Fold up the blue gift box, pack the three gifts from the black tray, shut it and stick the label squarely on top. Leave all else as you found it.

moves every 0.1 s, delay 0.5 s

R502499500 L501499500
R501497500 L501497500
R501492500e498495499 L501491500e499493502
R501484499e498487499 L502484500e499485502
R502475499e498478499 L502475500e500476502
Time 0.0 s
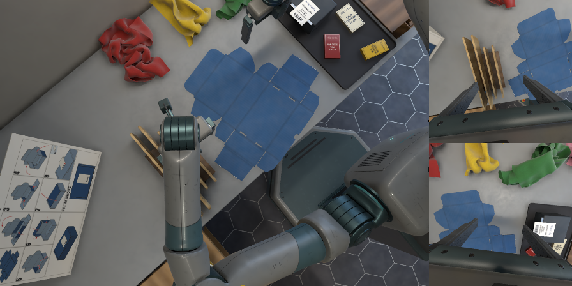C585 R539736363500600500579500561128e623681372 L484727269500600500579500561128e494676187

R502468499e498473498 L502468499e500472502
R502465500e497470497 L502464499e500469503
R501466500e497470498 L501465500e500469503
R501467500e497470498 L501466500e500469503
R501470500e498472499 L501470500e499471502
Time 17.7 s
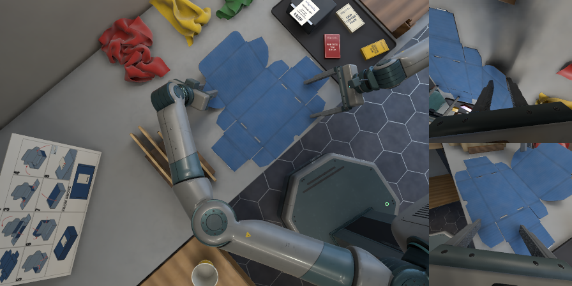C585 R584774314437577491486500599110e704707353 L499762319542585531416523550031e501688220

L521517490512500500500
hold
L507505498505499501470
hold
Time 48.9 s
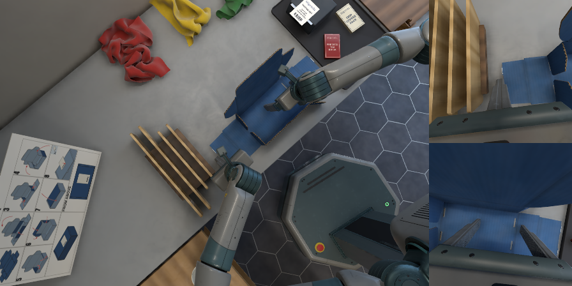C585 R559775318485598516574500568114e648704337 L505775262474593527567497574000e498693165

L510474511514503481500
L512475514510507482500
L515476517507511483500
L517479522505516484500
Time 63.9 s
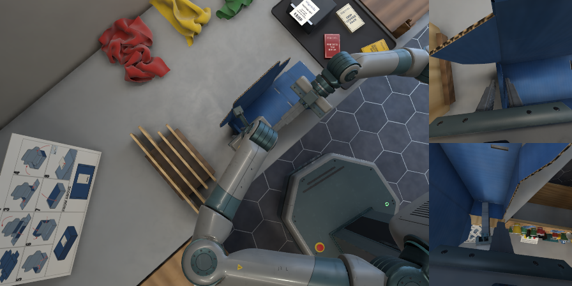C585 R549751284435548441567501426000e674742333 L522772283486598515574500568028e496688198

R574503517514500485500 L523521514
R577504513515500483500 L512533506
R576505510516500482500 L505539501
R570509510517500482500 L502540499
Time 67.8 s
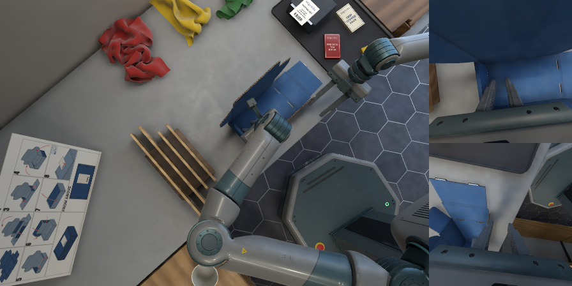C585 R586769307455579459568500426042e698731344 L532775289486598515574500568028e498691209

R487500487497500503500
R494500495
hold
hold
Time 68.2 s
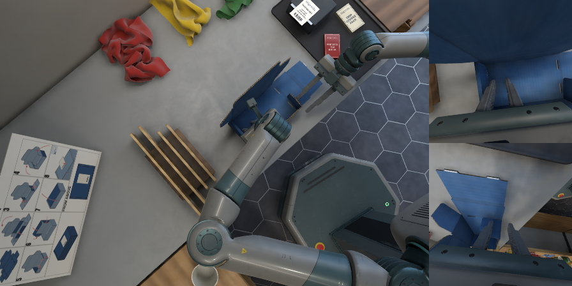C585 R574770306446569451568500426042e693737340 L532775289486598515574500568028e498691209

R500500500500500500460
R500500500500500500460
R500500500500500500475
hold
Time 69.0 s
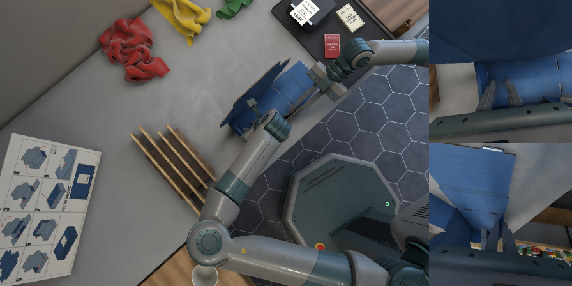C585 R569770302444565448568500426007e691739339 L532775290486598516574500568028e498691209

hold
hold
R500500500500499500536
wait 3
R503494505501500499500
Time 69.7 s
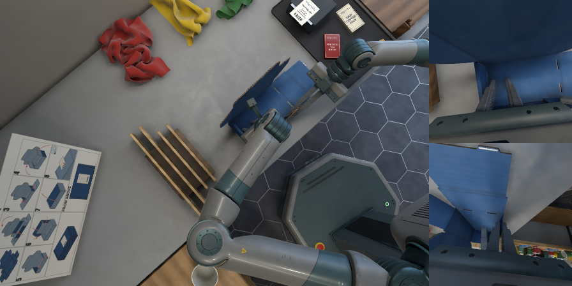C585 R569770302443565449567500425006e691739339 L532775290486598516574500568028e498691209

R512479515504500496500
R519465528508500493500
R520459538512500491500
R515464545516501491500
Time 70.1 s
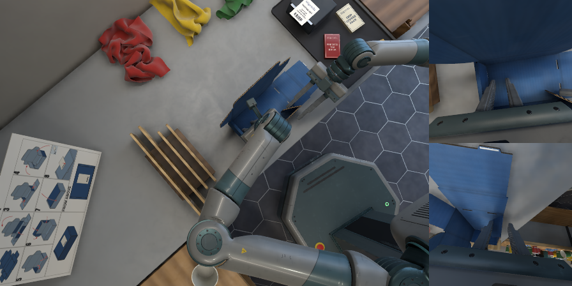C585 R569770302444565449567500426042e691739339 L532775290486598516574500568028e498691209

R504475551520502492500
R495485555522502493500
R488491558523502494500
R481493560521502495500
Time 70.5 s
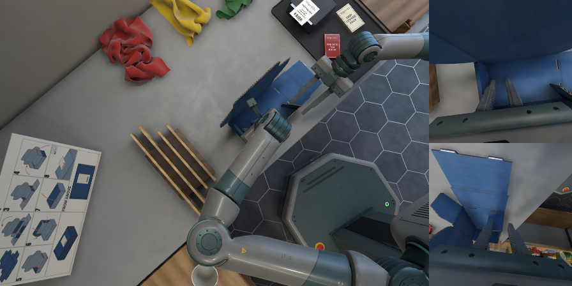C585 R573763307446569452567501426042e692735341 L532775290486598516574500568028e498691209

R472495559516501497500e469473502
R463497558511501498500e462476498
R456499556
R453502553
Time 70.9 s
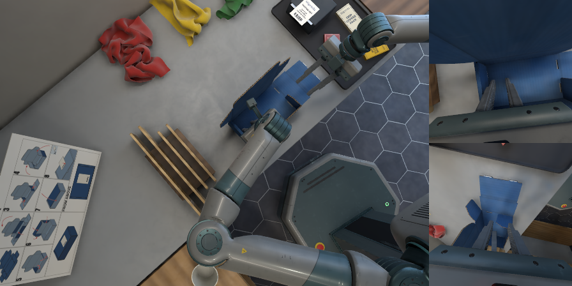C585 R574755324453583471566512426042e688718348 L532775290486598516574500568028e498691209

R454507545501500501500
R457516531499500504500
R464530511498499507500
R475539493495499508500
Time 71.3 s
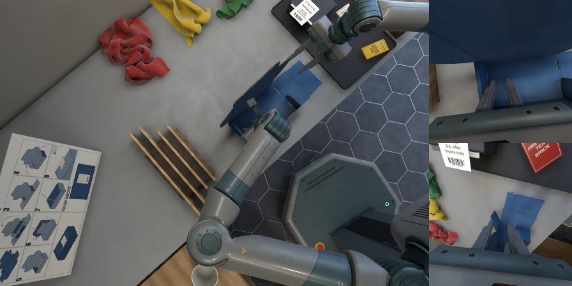C585 R564754343455588483566520428042e677710348 L532775290486598516574500568028e498691209

R490538480491499506500
R506529472487499502500
R521518468482499498500e514520499
R530510465480499496500
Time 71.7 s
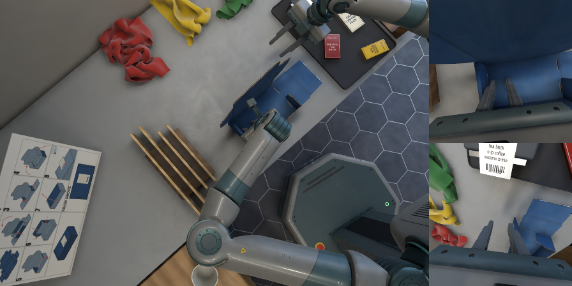C585 R551757354453587482566521428042e663709344 L532775290486598516574500568028e498691209

R530505462481499498500
R521503459483499502500
R504503457485499507500
R488504459487499510500
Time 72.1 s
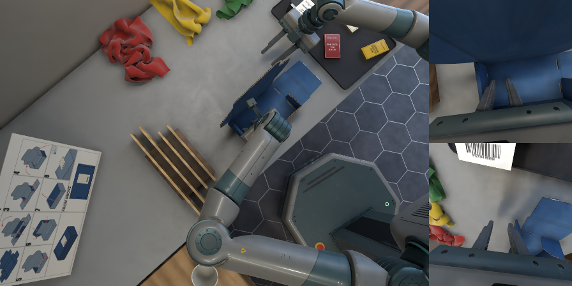C585 R549767348450583474566517427042e663717341 L532775290486598516574500568028e498691209

R475503464489499510500
R471502472491499508500
R478501484
hold
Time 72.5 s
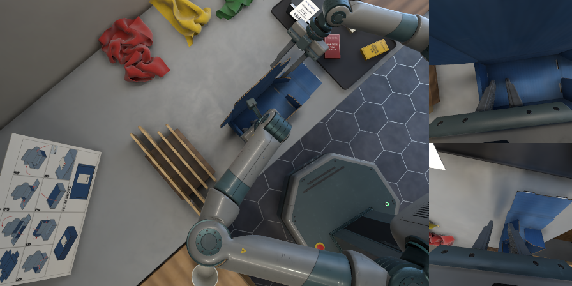C585 R557769336451576458567502426042e671723342 L532775290486598516574500568028e498691209

hold
hold
R499500500
R499500500500501500460
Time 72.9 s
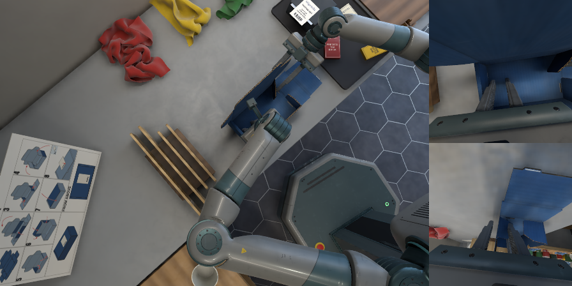C585 R551769326444566449568500426042e670731338 L532775290486598516574500568028e498691209

R499500500500501500460
R500500500500500500460
R500500501500500500500
hold
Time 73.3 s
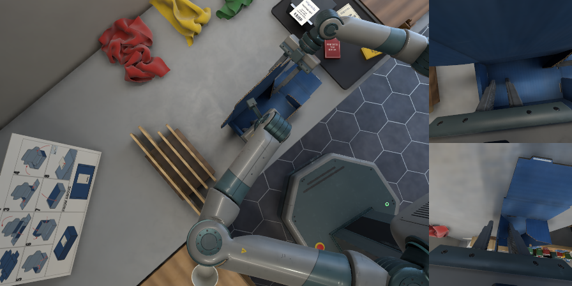C585 R549770324444564448568500426042e668732336 L532775290486598516574500568028e498691209

hold
hold
hold
hold
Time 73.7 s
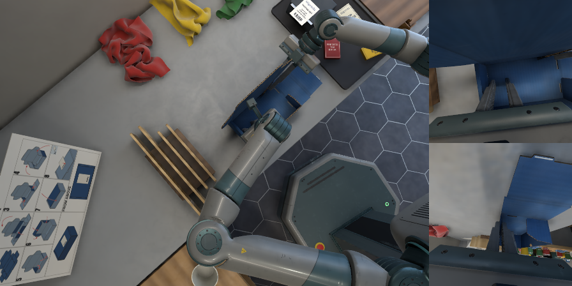C585 R549769324444564448568500427006e667732336 L532775290486598516574500568028e498691209

hold
hold
hold
R500501501
hold
hold
R500501502500502500536
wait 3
R503494504501500499500
R514479513504500496500
R525465523508498494500
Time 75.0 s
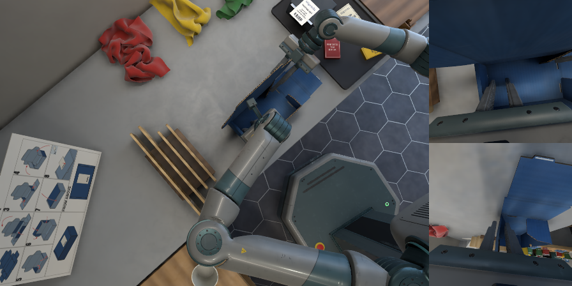C585 R549770325444565448568500426039e667732336 L532775290486598516574500568028e498691209

R535461530511492494500e514460524
R541468533512483497497
R545483532514471502500
R545495528516461505490
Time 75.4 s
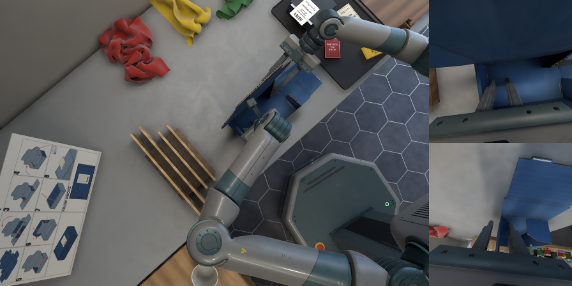C585 R550768326444566449567500426042e669731337 L532775290486598516574500568028e498691209

R543503520519455505500
R539507513523453503489
R536508507526453501500
R534509506528454500490
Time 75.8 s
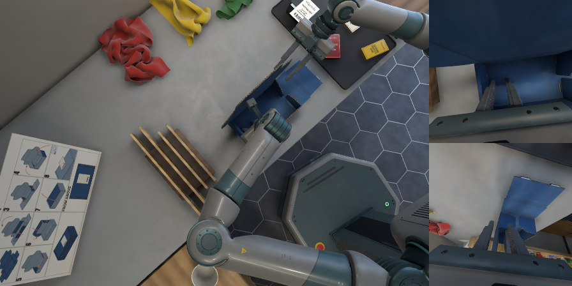C585 R561758335454574451577506436039e673720344 L532775290486598516574500568028e498691209

R533509506528454500500e498478506
R532509507528454500493
R531512508528454500500
R529516507528454500500
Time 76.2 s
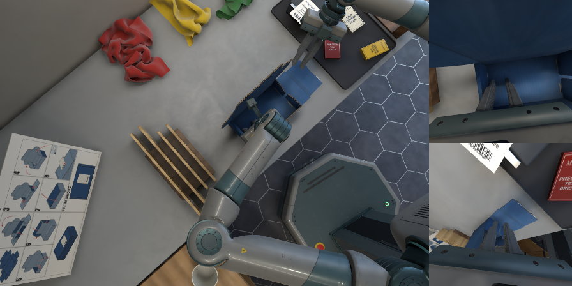C585 R574759340474584452596520483018e671714345 L532775290486598516574500568028e498691209

R526524506528455500500
R521525504524460500500
R514520503516472499500
hold
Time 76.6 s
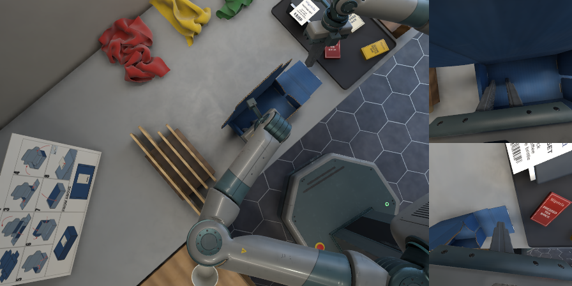C585 R584762342493596472591518536000e672708347 L532775290486598516574500568028e498691209

hold
R500501500501499500500
R500500500
hold
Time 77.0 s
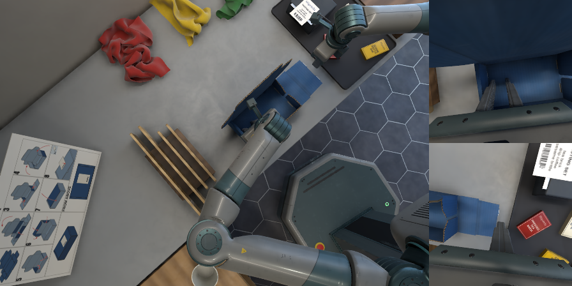C585 R591768343499600495569504572000e675707349 L532775290486598516574500568028e498691209

R500500500500500500500
R500504500
R499512500
R498519501
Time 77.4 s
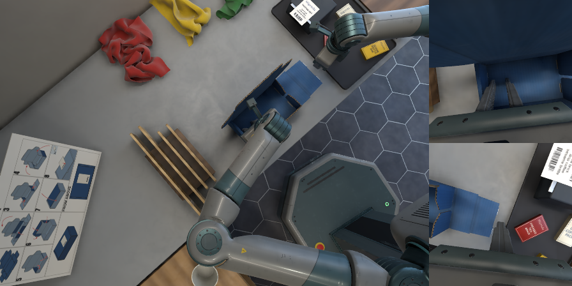C585 R592770344500600500563500578000e676707349 L532775290486598516574500568028e498691209

R498520501
R498516500
R497510498
R496505496
R495502495
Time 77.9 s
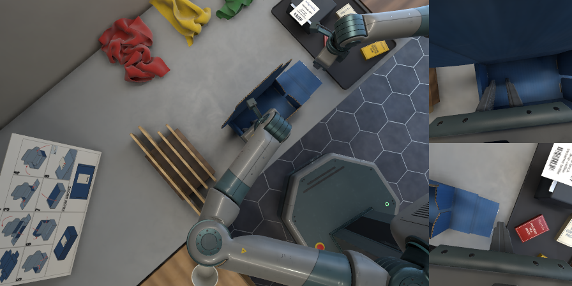C585 R592771344500600500563500578000e676708349 L532775290486598516574500568028e498691209

R495501495502499502500e499499500
R496501496506499508500e511502503
R497500497510501514500e525504506
R498499498514505518500
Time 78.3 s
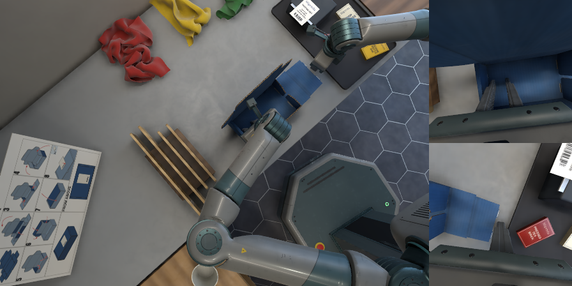C585 R591776343500600500563500578000e676711348 L532775290486598516574500568028e498691209

R498498498515510519500
R498498497514516518500
R499498497510520516500
R499496497504522513500
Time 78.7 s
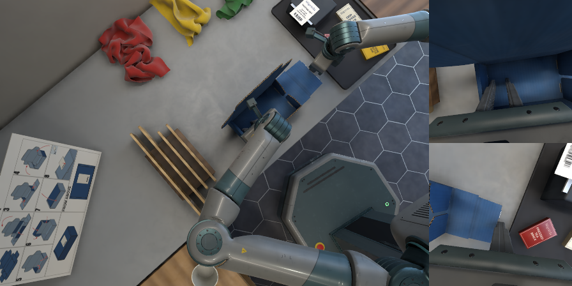C585 R590776342498600502562499578000e676711348 L532775290486598516574500568028e498691209

R499494498498519512500
R498490498491513514500
R496485497487506517500
R494480496485502520500
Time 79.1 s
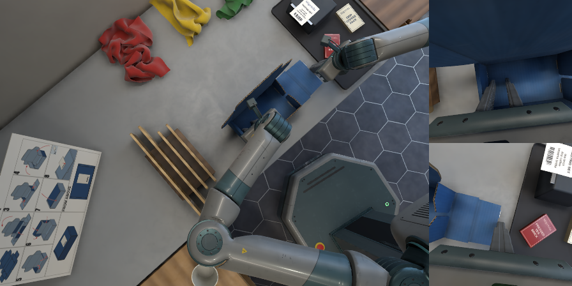C585 R590775342479595522571499571000e686715349 L532775290486598516574500568028e498691209

R492476494484500520500
R490474492483499517500
R487474490482496514500
R484476488482491510500
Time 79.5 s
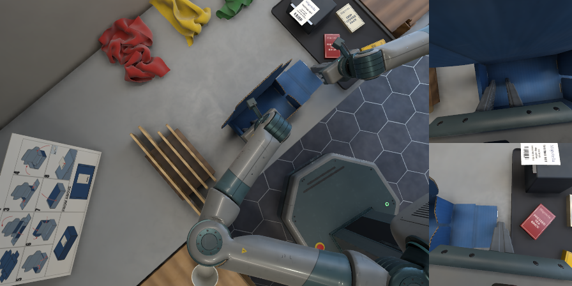C585 R590774342473592527582508557000e689718349 L532775290486598516574500568028e498691209

R481479486484487508500e501495502
R477481483485483506500
R476484483488483505540
R482489488492488503540
